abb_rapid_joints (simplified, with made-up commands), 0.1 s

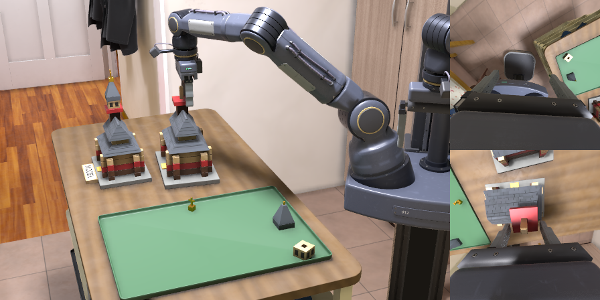R joints 69 30 -65 63 39 85 -60, -50 -711 216, -1 0 -100, -90 -44 0, 63. L joints -48 30 -1 80 -13 86 50, 373 -58 319, 0 0 -100, 0 -100 0, 110. Torso joints 578. Base. Camera 1584 -170 838, -88 -23 -42, -25 97 -1
T_ROB_R: MoveAbsJ [68.8,30.3,-64.6,63.1,38.5,84.7,-59.7], v10, fine, tool0;
T_ROB_R: g_MoveTo 62.5;
T_ROB_L: MoveAbsJ [-48.4,30.0,-1.1,79.6,-12.9,85.5,50.0], v10, fine, tool0;
T_ROB_L: g_MoveTo 110.0;
Set_torso [578.1];
Set_base [0.0,0.0,0.0];

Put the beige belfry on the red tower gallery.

T_ROB_R: MoveAbsJ [68.7,29.1,-64.9,61.6,37.6,86.7,-59.0], v80, fine, tool0;
